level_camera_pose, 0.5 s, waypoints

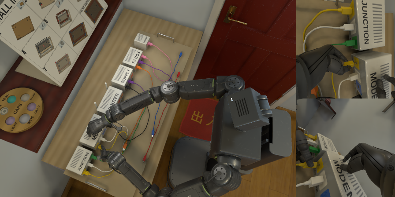R -267 1288 364, -42 88 -23, -77 -48 -42, 0, tips 12 30 103, 13 50 105, 5 37 62, -8 34 55, -18 33 50. L -218 1347 304, -41 39 83, 19 -85 50, 2, tips 12 -29 104, 13 -50 105, 6 -38 53, -9 -36 47, -19 -35 42. Base. Camera 1397, 3 91 41, 100 -3 0
R433822341458588477423452458000t500500500i500500500m500500500r500500500l500500500 L445837326459539583519415550002t500500500i500500500m500500500r500500500l500500500 B500500500

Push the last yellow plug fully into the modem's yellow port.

R433825341459588477423453458029t503471502i500501500 L444837327460543581514415551000t503475489i505524488r500501500
